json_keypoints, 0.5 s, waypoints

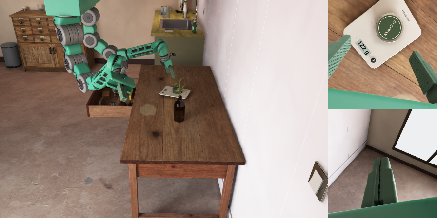R 373 -842 1243, 25 -93 -26, -80 -35 48, 0. L 575 254 907, 32 12 -94, 35 -94 0, 104. Base. Camera 524 -1804 1753, 0 87 -49, 100 1 1
{"right": {"points": [343.4, -729.8, 1273.8, 381.4, -838.2, 1237.7, 365.4, -845.2, 1247.4]}, "left": {"points": [536.5, 238.6, 1019.3, 597.3, 195.6, 906.6, 553.4, 311.6, 906.9]}, "base": [0.0, 0.0, 0.000]}

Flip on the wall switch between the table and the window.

{"right": {"points": [343.4, -729.4, 1273.7, 381.6, -837.8, 1237.5, 365.3, -844.9, 1247.4]}, "base": [-8.7, -29.4, 0.032]}
